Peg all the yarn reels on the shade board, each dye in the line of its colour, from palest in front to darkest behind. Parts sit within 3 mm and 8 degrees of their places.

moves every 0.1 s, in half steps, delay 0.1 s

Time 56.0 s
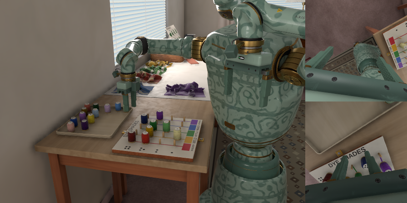C519 R468605532500600501550499587043e485547602 L563559427501600500448501585110e627521397

R398502520
R398502520
R396502520
R398504520
R398504520
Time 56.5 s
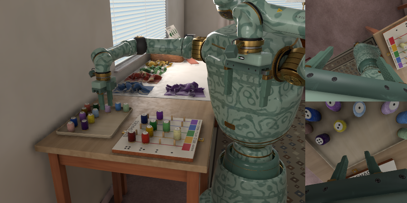C519 R441605537501600501550499587043e482546595 L563559427501600500448501585110e627521397

R403508517
R433526512
R469544507
R491536504
R498516500
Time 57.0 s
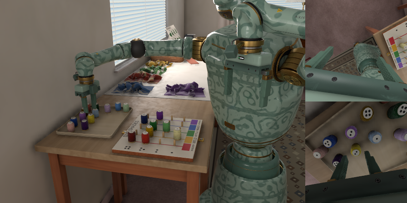C519 R427611539500600501550499587043e480549587 L563559427501600500448501585110e627521397

hold
hold
R500528500
R500550502
R500552502
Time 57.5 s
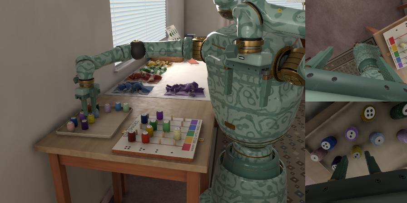C519 R427616539500600501550499587043e480551586 L563559427501600500448501585110e627521397

R500538500
R502522500
hold
hold
R500500500500500500482
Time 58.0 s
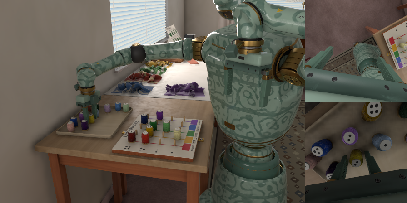C519 R427621539499600501550499587043e480554586 L563559427501600500448501585110e627521397

hold
hold
hold
R502496500
R504472499
R511446496
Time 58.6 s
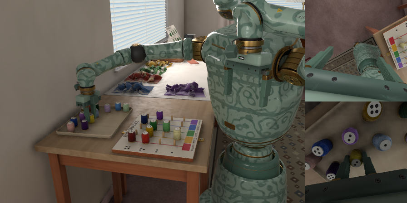C519 R427620539500600501550499587030e480553586 L563559427501600500448501585110e627521397

R537436482
R564442466
R582458454
R590476450
R595488447
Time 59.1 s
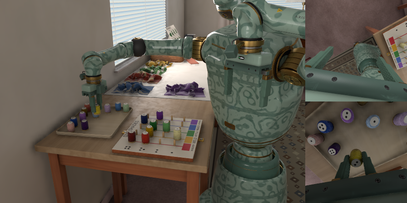C519 R440606532499600501550499587030e481546591 L563559427501600500448501585110e627521397

R597494447
R597498447
R595502447
R595504447
R595504447e494510462
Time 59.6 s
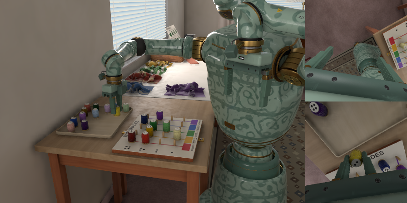C519 R464605518499600501550499587030e480546587 L563559427501600500448501585110e627521397

R597504447e493512459
R595502447
R595504447
R593502447
R593506447
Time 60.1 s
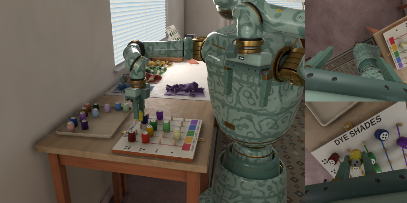C519 R489605504499600501550499587030e479549573 L563559426501600500448501585110e627521397

R590510450
R573516460
R555520470
R530516486
R511508496
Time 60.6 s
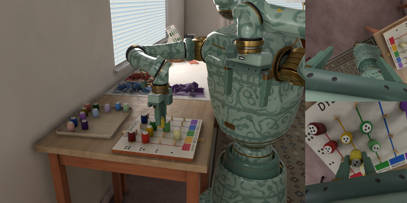C519 R508608494499600501550499587030e481552560 L563559426501600500448501585110e627521397

hold
hold
R498514500
R498526500
R500534500
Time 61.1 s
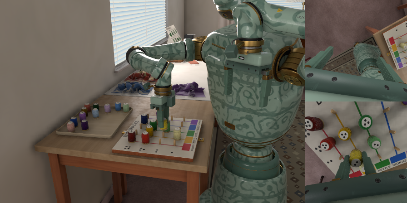C519 R508610494500600501550499587030e481554560 L563559426501600500448501585110e627521397

R500536500
R500532500
R500526500
R502518502
R502510502500500500513
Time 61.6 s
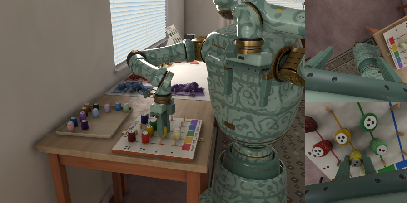C519 R508618494500600501550499587030e481558560 L563559427501600500448501585110e627521397

R500504500
hold
hold
R500496500
R500470502e498484500
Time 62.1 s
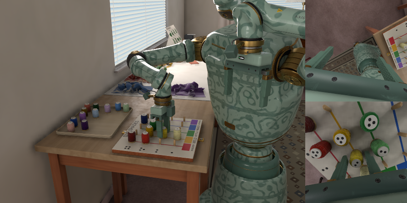C519 R508618494500600501550499587043e481558560 L563559426501600500448501585110e627521397

R497444503e497468505
R472438512
R443448520
R416470530502500502500
R403490535503500503500
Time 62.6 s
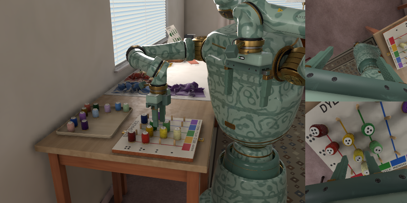C519 R500605496499600501550500587043e480550566 L563559427501600500448501585110e627520397

R399500536503500505500
R397502536503500505500
R399500536503500505500
R399500536503500505500
R399500536501500506500
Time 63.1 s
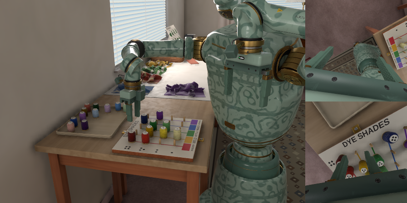C519 R474605505496600504550499587043e479546576 L563559426501600500448501585110e627520397

R399502536501500506500
R397502534504500507500
R397502534504500507500
R399500534504500507500
R399502536503500505500
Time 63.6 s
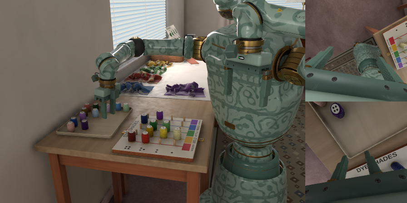C519 R447605514491599506550499587043e480544577 L563559426501600500448501585110e627520397

R401504533503500505500
R406510530503500505500
R431526523501500506500
R460540513501500506500
R483530506
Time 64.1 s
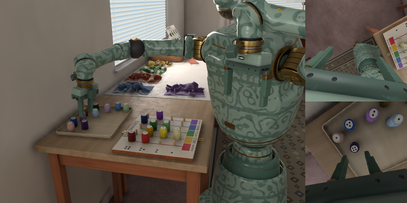C519 R424608522488599508550499587043e479547570 L563559426501600500448501585110e627520397

R496514501
hold
hold
R500526500
R500548500
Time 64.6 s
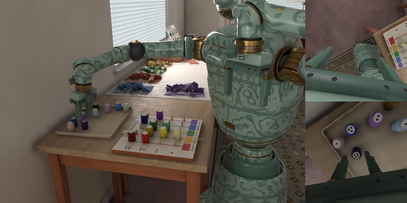C519 R423612522486599509550499587043e479549570 L563559427501600500448501585110e627520397

R500552500
R500538500
R502522500
hold
hold
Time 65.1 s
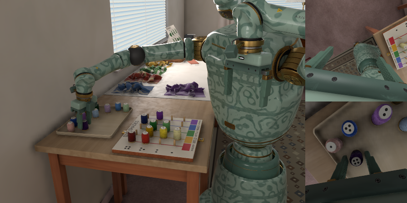C519 R423620522486599509550499587043e480553569 L563559427501600500448501585110e627520397

R500502502500500500483
hold
hold
hold
R502496500
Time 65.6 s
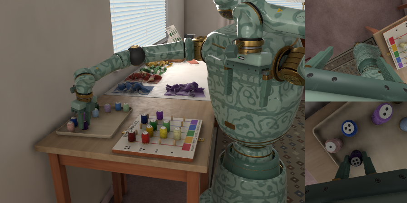C519 R423620522486599509549499587030e480553569 L563559426501600500448501585110e627520397

R504472501500500500495
R513444503
R541434512e499462551
R572442519
R590460528500504500500
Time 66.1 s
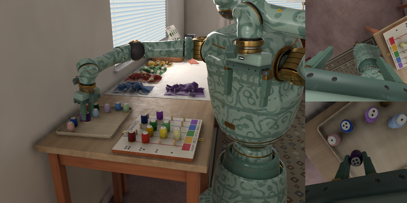C519 R431608524486599508549500587030e479547579 L563559426501600500448501585110e627521397

R600474530502508498500
R604488529502512498500
R604494529502512498500
R605498531500514498500
R607502530500514498500
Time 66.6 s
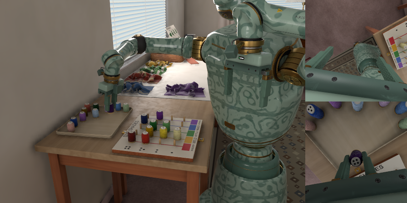C519 R460604533487599509559500581030e483544596 L563559426501600500448501585110e627521397

R607504530500514498500
R604504529502514498500
R607508530502516498500
R602512529500514498500
R585518523500512498500
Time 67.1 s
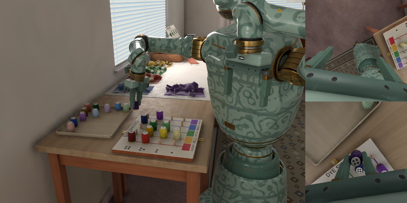C519 R486605540488599510568500574030e486546606 L563559427501600500448501585110e627521397

R563522517500510498500
R535518509
hold
hold
hold
R502514500502500500500
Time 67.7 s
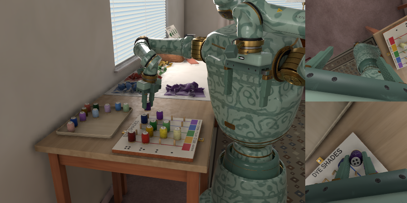C519 R492607542489599511570500571030e487547607 L563559427501600500448501585110e627521397

R502528500
R502536500
R500536500
R500532500
R500528500
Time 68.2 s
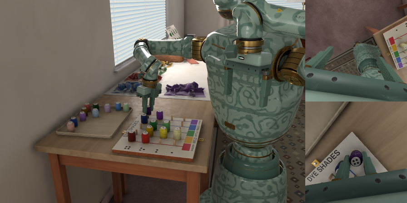C519 R492614542490599512570499571030e486551606 L563559427501600500448501585110e627521397

R500518500
R500510500500500500512
hold
hold
hold
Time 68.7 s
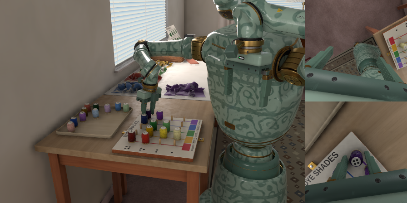C519 R492618542490599512570499571042e486552606 L563559427501600500448501585110e627521397

R502496502
R499472504
R492448512
R467448536
R442466562
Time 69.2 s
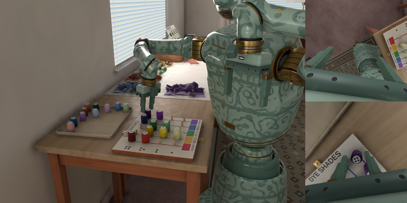C519 R489609545490599512570499571042e488548610 L563559426501600500448501585110e627521397

R428486577
R425498581
R425504581
R426508577500500502500
R440516564
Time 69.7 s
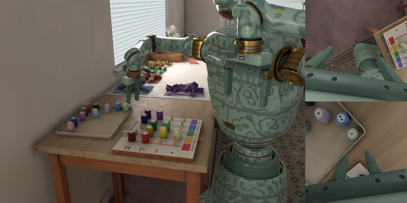C519 R470608565490599511570499571042e500548626 L563559427501600500448501585110e627521397

R457522548
R475516526
hold
R500502500
hold
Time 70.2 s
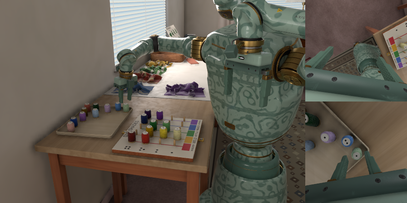C519 R464610571490599511570499571042e502549629 L563559427501600500448501585110e627521397

R502506500
R500526500
R500546500
R500550500
R500540500
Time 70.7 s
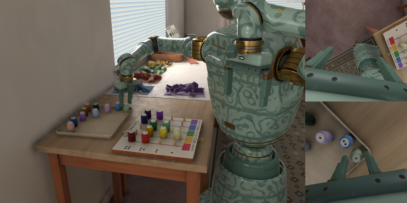C519 R464618571490599512570499571042e501550628 L563559427501600500448501585110e627521397

R502522500
R502510500
hold
R500502500500500500483
hold
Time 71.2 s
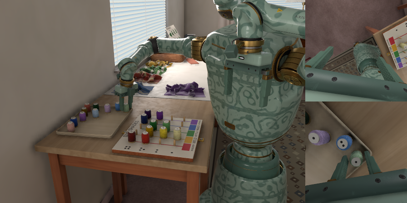C519 R464620571489599512570499571031e501551628 L563559427501600500448501585110e627521397

hold
hold
R500498502
R502480502
R505458497
R519442482
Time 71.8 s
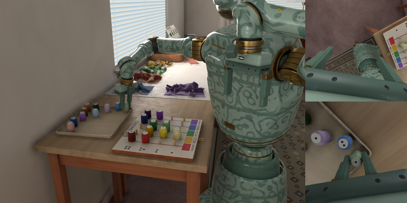C519 R464616571489599511570499571030e502550628 L563559427501600500448501585110e627521397

R533438462
R553452442
R565472429
R571486421e459484451
R575492419
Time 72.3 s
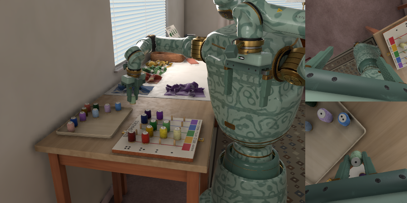C519 R478605556489599512570499571030e495547621 L563559427501600500448501585110e627520397

R573498419
R574502417
R575504419
R577504418
R575502419
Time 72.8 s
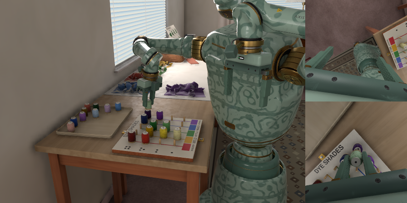C519 R497604535489599512570499571030e483547598 L563559427501600500448501585110e627520397

R574502417
R573504419
R575504419
R575506419
R571510421
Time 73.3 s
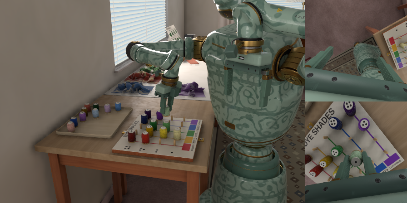C519 R516605514488599512570499571030e480549566 L563559427501600500448501585110e627520397

R558518435
R543522454
R524516477
R509508492
hold
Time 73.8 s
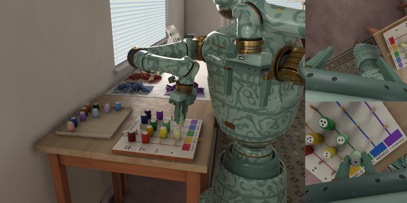C519 R525608504489599512570500571030e483552551 L563559426501600500448501585110e627520397

hold
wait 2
R500512500
R500524500
R500534500
R500538500
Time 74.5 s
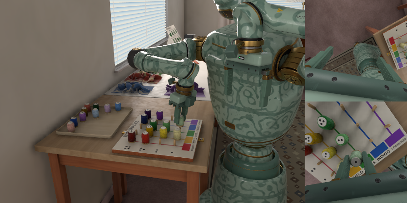C519 R525612504489599512570500571030e483555551 L563559426501600500448501585110e627520397

R500534500
R500528500
R502518500
R500510500500500500512
hold
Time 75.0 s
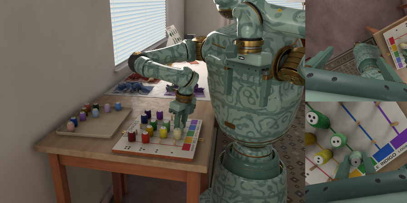C519 R525618504489599512570500571042e483558551 L563559427501600500448501585110e627520397

R500498502
R499470504
R490446512e491466516
R465448538
R438468564
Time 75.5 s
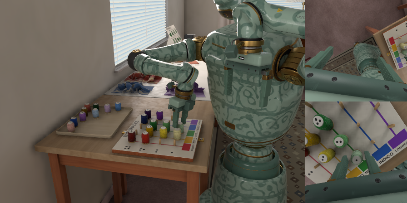C519 R523610506489599511570500571042e481553556 L563559426501600500448501585110e627520397

R423486580500504500500
R419498583500506500500
R419502583500508500500
R420502585502510502500
R421502582502510502500
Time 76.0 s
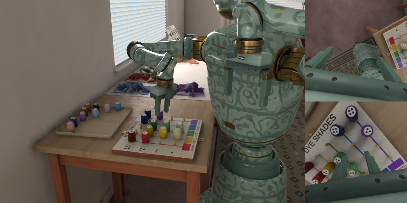C519 R501607528490599512574499567042e481548588 L563559427501600500448501585110e627520397

R421502582500510502500
R421502582500510500500
R419500583500510500500
R419500581500510502500
R421502582502510502500
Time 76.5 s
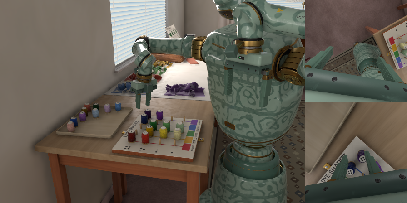C519 R483607547491599512579499561042e490547614 L563559427501600500448501585110e627520397

R421502582502510502500
R419502583500510502500
R419506583500510500500
R424508577500510500500
R436516563502510502500
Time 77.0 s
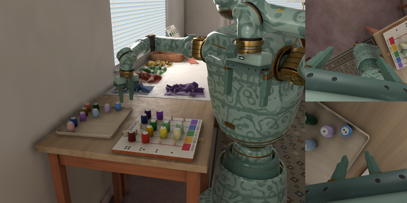C519 R462608568493599513584499554042e499547625 L563559427501600500448501585110e627520397

R455520546
R475516526500504502500
hold
hold
hold
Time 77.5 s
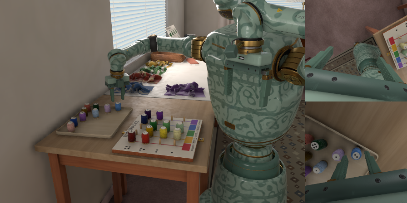C519 R454610576493599513587500550042e500548626 L563559427501600500448501585110e627520397

hold
R500528500
R500550498
R500552500
R500538500
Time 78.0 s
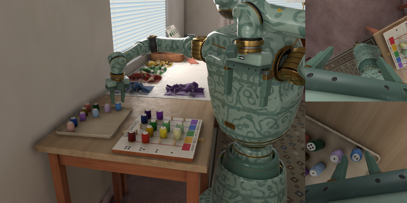C519 R453618576493599514587499550042e499550625 L563559427501600500448501585110e627520397

R502522500500500500500
hold
hold
R500502500500500500483
hold
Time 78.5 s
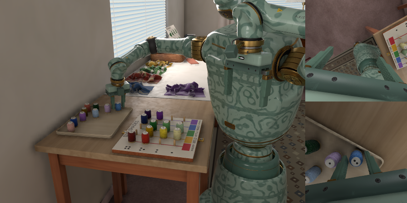C519 R454620576493599514587499550042e499551625 L563559427501600500448501585110e627520397

hold
hold
R500496500500500500494
R504472499
R511446494
R533436473
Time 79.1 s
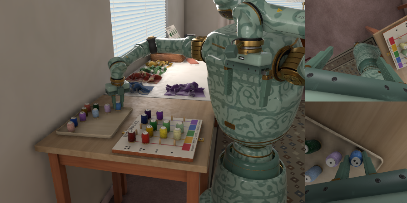C519 R454616575493599514587499550030e499549626 L563559427501600500448501585110e627520397

R556444453
R571460438
R576476433
R579488430
R583496427
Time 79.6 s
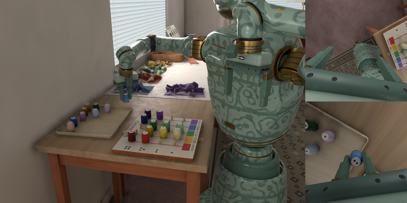C519 R471604560492599514587500550030e496547621 L563559427501600500448501585110e627520397

R583500427e464492448
R583502427e461492441
R581502430
R583504427
R583504427
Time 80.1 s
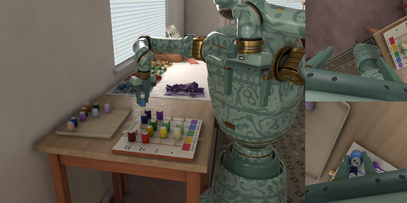C519 R490604543492599514587500550030e486547605 L563559427501600500448501585110e627521397

R583504429
R581506428
R581510430
R566518443
R550522457
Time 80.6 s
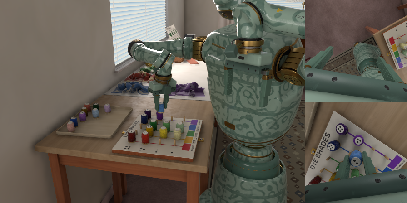C519 R512606524492599514586500550030e479551578 L563559426501600500448501585110e627520397

R526518478
hold
hold
hold
hold
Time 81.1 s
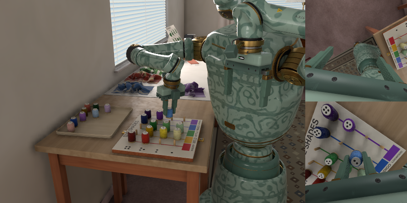C519 R516608522492599514587500550030e479553574 L563559427501600500448501585110e627521397

R502514500
R502526498
R500534498
R500536500
R500534502
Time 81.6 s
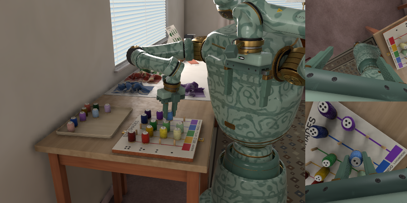C519 R516613521493599514586499550030e480556573 L563559426501600500448501585110e627521397

R500528500
R500518500
R500510500500500500512
hold
hold
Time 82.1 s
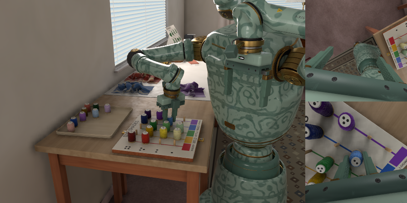C519 R516618521493599514587499550042e480558573 L563559426501600500448501585110e627521397

hold
R502496500
R502470500
R497442503
R470438514
R440452527
